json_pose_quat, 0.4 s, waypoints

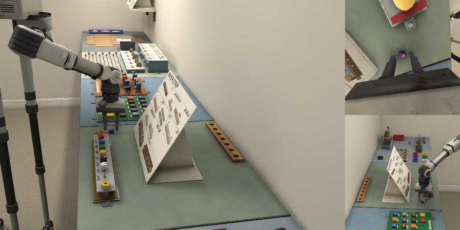R 560 -99 27, 0 0 -100, -100 -6 0, 36. Base. Camera 847 -1468 670, -2 92 -39, 100 4 4
{"arm": {"position": [0.560, -0.099, 0.027], "rotation": [0.000, 0.729, -0.684, -0.002], "gripper": 0.036}, "base": [0.000, 0.000, 0.000]}

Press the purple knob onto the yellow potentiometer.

{"arm": {"position": [0.560, -0.098, 0.018], "rotation": [0.001, 0.729, -0.684, -0.002]}}
